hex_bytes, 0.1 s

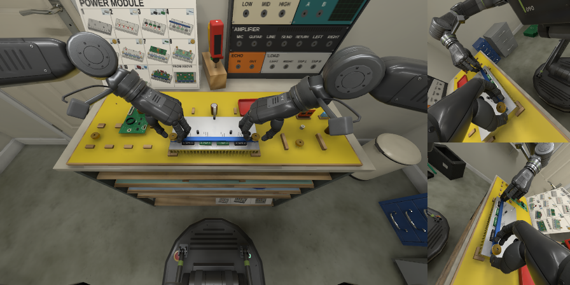R 122 334 234, 0 100 0, -98 0 21, 30, tips 15 24 125, 24 69 125, 7 69 125, -10 41 66, -22 39 59. L -119 334 236, 0 100 0, -98 0 21, 29, tips 15 -24 124, 24 -68 125, 6 -69 125, -10 -40 66, -22 -40 59. Base. Head 0 45. Camera 410, 0 84 54, 100 0 0

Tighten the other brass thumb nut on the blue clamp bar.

800800800800800800CC0800800800800800800800800800800800800800800800800800800800800800CB5800800800800800800800800800800800800800800800800800800800800
